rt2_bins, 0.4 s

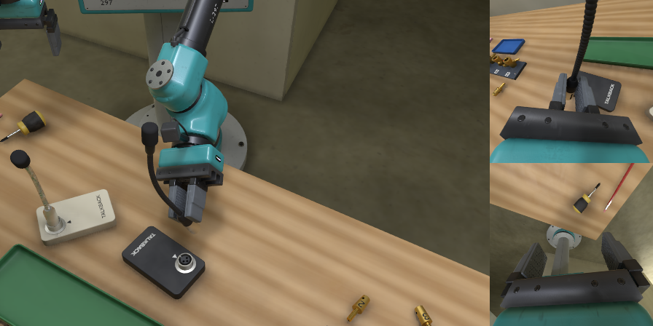R 626 -233 994, 0 0 -100, 0 -100 0, 94. L 944 41 905, 93 -14 -34, -28 -88 -39, 18. Camera 1402 61 1557, -64 9 -76, 9 99 4

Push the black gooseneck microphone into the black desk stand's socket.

0 128 128 128 128 128 128 0 139 126 126 99 120 178 254
